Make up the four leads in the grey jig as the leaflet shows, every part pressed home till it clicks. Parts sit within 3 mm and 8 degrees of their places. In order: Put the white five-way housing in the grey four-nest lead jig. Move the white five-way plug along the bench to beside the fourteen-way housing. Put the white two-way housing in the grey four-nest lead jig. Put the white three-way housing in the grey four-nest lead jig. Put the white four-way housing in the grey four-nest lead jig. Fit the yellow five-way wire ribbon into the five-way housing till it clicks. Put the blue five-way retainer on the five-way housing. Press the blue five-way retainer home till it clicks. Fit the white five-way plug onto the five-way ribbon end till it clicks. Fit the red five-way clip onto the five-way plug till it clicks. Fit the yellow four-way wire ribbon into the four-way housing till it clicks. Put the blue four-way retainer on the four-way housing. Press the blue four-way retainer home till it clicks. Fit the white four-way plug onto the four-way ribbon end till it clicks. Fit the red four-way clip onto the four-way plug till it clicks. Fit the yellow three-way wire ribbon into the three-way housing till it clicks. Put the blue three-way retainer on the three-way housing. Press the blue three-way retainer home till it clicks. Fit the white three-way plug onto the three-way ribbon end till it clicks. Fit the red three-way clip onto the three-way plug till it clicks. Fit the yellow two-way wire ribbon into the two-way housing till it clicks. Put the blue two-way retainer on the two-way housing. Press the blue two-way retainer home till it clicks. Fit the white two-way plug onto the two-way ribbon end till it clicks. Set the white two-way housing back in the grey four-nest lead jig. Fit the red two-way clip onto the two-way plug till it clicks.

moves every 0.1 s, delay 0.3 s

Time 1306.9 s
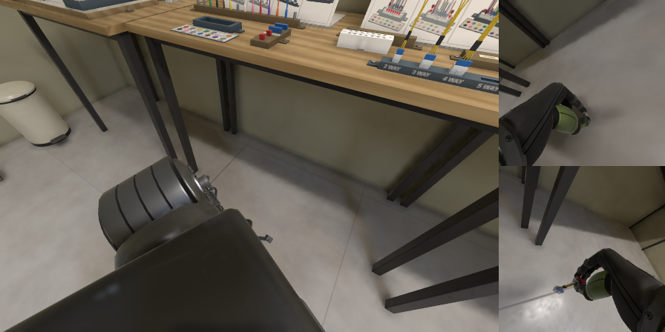C549 R605662216501600500594499533003t514536624i523555625m506554626r490543556l478542551e561607134 L495734345500600500499500400001t516465625i516443626m507455564r490458558l478459552e462619320 E557549

B495487543
B497489534
B498491526
B498494517
hold
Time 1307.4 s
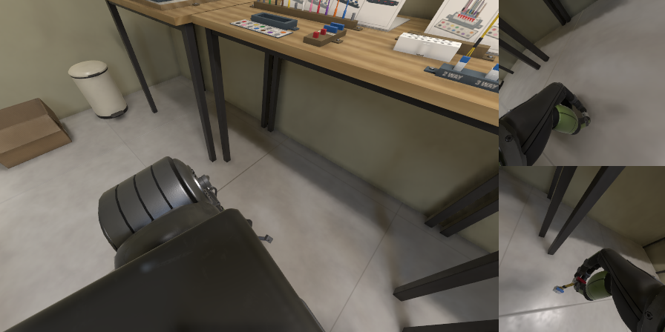C548 R604660218501600500595499532003t514536624i523555625m506554626r490543556l478542551e559605136 L496733348500600501498501400001t516465625i516443626m507455564r490458558l478459552e463617323 E557549

hold
hold
hold
hold
E488498
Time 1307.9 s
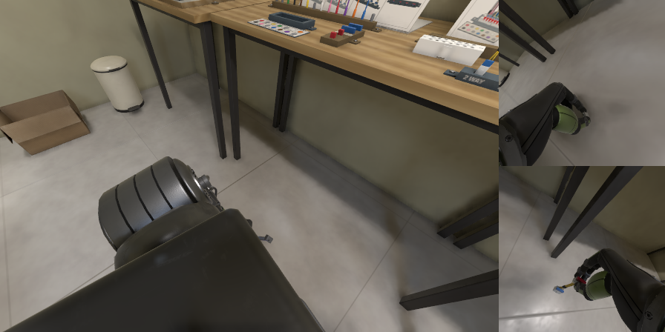C549 R603661216501600500595499532003t514536624i523555625m506554626r490543556l478542551e558607134 L496734347500600500498500400001t516465625i516443626m507455564r490458558l478459552e462619322 E557549

E463496
E429493
E397490
E374487
E363486
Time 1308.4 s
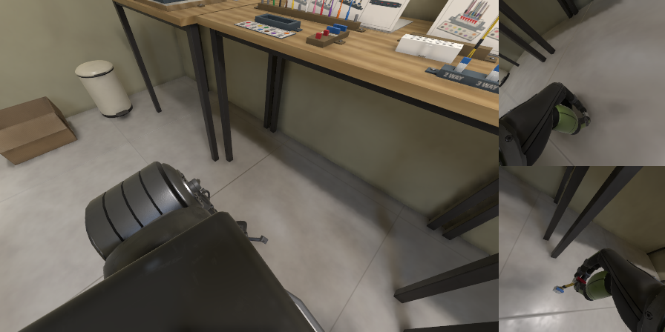C549 R604661221501600500593499537003t514536624i523555625m506554626r490543556l478542551e563607137 L490734346500600500503500400001t516465625i516443626m507455564r490458558l478459552e458619319 E550548

E367487
E384489
E414492
E449495
hold
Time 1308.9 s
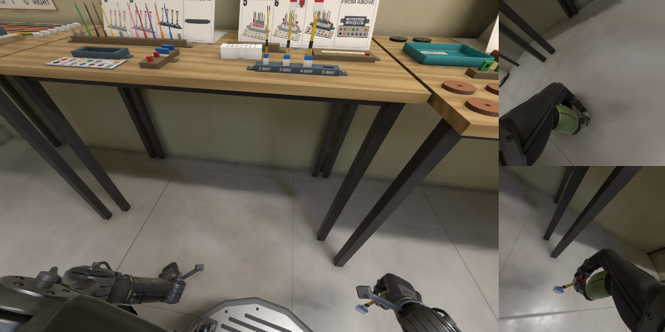C544 R592664288501600500553499585003t514536624i523555625m506554626r490543556l478542551e608610196 L426737321499600500561500421001t516465625i516443626m507455564r490458558l478459552e416622281 E514544

hold
hold
hold
hold
hold
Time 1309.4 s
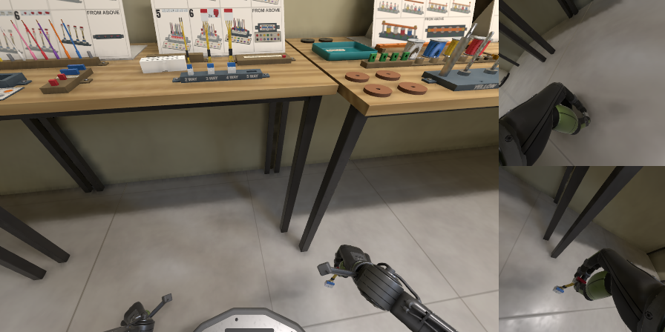C543 R572664308501600500525499597003t514536624i523555625m506554626r490543556l478542551e615609226 L403737291499600500582500443001t516465625i516443626m507455564r490458558l478459552e406621249 E500543

hold
R500498500 L500498500
R500495500e500495500 L500495500e500495500
R500491501e500491500 L500491500e501491500
R500488501e500488500 L500488500e501488500
R500486500e500486500 L500486500e501486500
R500483500e500482500 L500483500e501483500
R500480500e500480500 L500480500e500480500
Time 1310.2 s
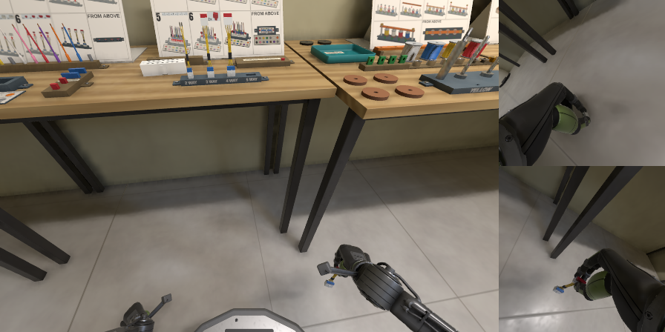C544 R571664308501600500524499597003t514536624i523555625m506554626r490543556l478542551e615610226 L402737288499600500583501445001t516465625i516443626m507455564r490458558l478459552e406622246 E500543

R500477501e500479500 L500476500e497478499
R500474501e501478501 L500473500e494476499
R500475501e501478501 L500476500e497477500
R500477500e500479500 L500478501e499479500
R500479500e500480500 L500479500e500480500
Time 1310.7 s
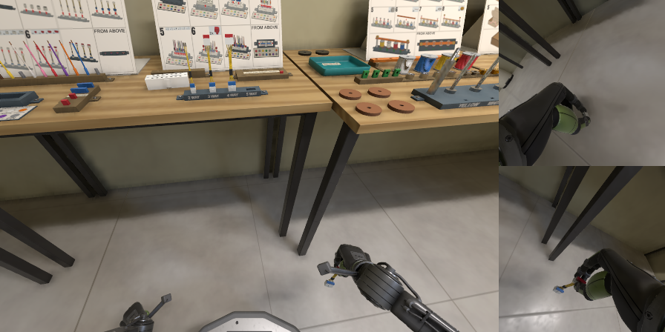C542 R570657314501600500526499597003t514536624i523555625m506554626r490543556l478542551e614604231 L402729297499600500582501443001t516465625i516443626m507455564r490458558l478459552e404615254 E500543

R500480500e500480500 L500480500e500480500
R500480501e500480500 L500480500e500480500
R500481501e500480500 L500481500e501481500
R500480500e500480500 L500480500e500480500
R500480500e500480500 L500480500e500480500
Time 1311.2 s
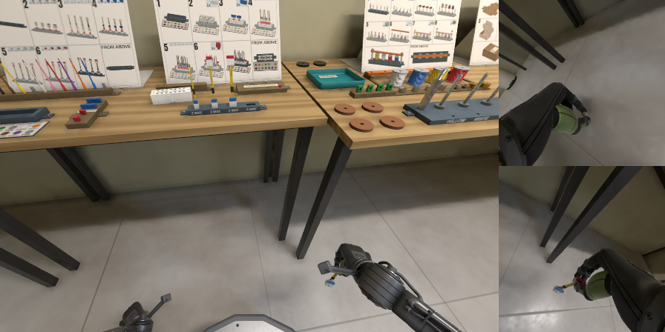C542 R569655307501600500525499597003t514536624i523555625m506554626r490543556l478542551e613601225 L400727290499600500582501443001t516465625i516443626m507455564r490458558l478459552e401613247 E500543

R500481501e500480500 L500480501e501480500
R500480501e500480500 L500479501e501480500
R500479501e500479500 L500480500e501480500
R500478500e500479500 L500479500e499479500
R500479500e500480500 L501479500e499479500
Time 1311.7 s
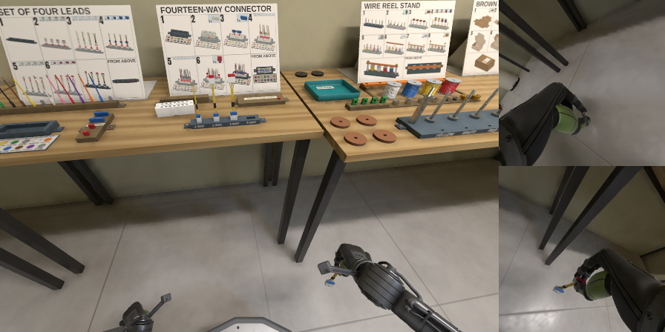C543 R567658309501600500526499597003t514536624i523555625m506554626r490543556l478542551e611606226 L399731292499600500582501443001t516465625i516443626m507455564r490458558l478459552e400617250 E500543

R500480500e500480500 L500479500e500480500
R500481501e500480500 L499480500e501480500
R500481501e500480500 L499480500e501480500
R500480501e500480500 L500481500t500490497i501508498e501480500
R500478500e500480500 L501479501e500480500
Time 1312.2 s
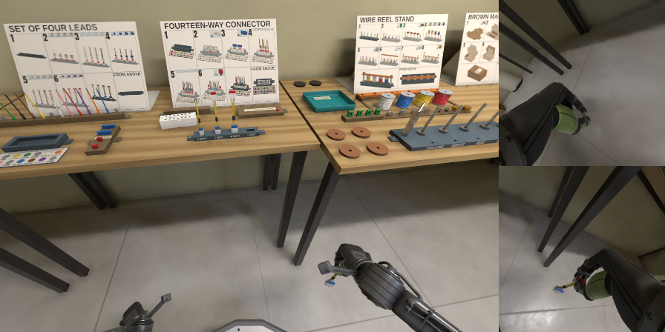C543 R565658308501600500524499597003t514536624i523555625m506554626r490543556l478542551e609604226 L396730289499600500583501444001t516465625i516443626m507455564r490458558l478459552e397616247 E500543

R500478500e500480500 L501479501e499479500
R500480500e500480500 L500480500e500480500
R500481501e500480500 L499481500e501480500
R500479501e500480500 L500479500e500479500
R500480501e500480500 L500479500e500480500
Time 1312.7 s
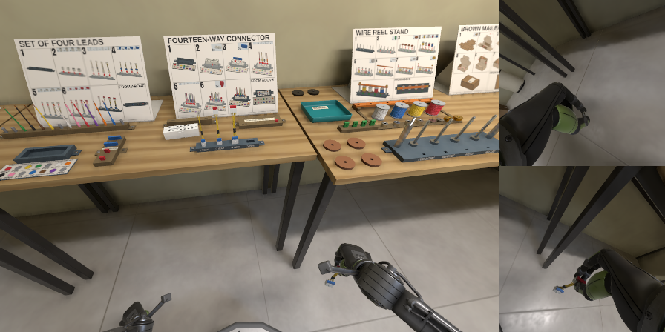C543 R567660307501600500526499597003t514536624i523555625m506554626r490543556l478542551e611608225 L399733290499600500582500443000t515464624i516442626m507455564r490458558l478459552e400619248 E500543

R500480500e500480500 L500479501e500480500
R500480500e500480500 L500480500e501480500
R500479500e500479500 L500480500e501480500
R500480501e500480500 L500480500e501480500
R500480501e500480500 L500480500e500480500
